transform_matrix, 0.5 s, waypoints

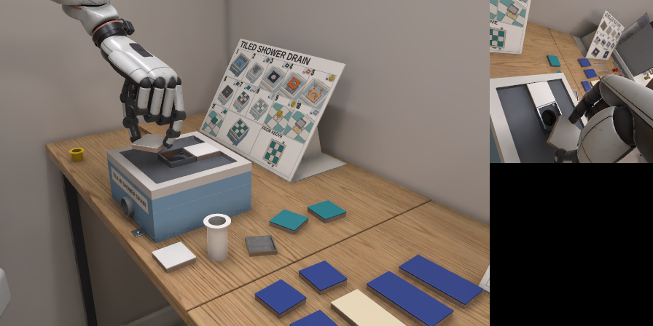R 402 -332 162, -14 6 -99, -40 -92 0, 33, tips 21 29 176, 21 103 178, 9 64 89, -15 61 80, -31 59 72. Base. Camera -471 -483 492, 91 -4 -41, -3 -100 1
matrix: 0.906 -0.399 -0.142 0.402 -0.395 -0.917 0.058 -0.332 -0.154 0.003 -0.988 0.162; gripper: 0.033; thumb: 0.021 0.029 0.176; index: 0.021 0.103 0.178; middle: 0.009 0.064 0.089; ring: -0.015 0.061 0.080; little: -0.031 0.059 0.072
base: 0.000 0.000 0.000

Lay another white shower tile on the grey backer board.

matrix: 0.582 -0.807 -0.102 0.380 -0.794 -0.591 0.141 -0.328 -0.174 -0.001 -0.985 0.147; gripper: 0.018; thumb: 0.022 0.041 0.174; index: 0.022 0.091 0.175; ring: -0.015 0.062 0.079; little: -0.030 0.059 0.073
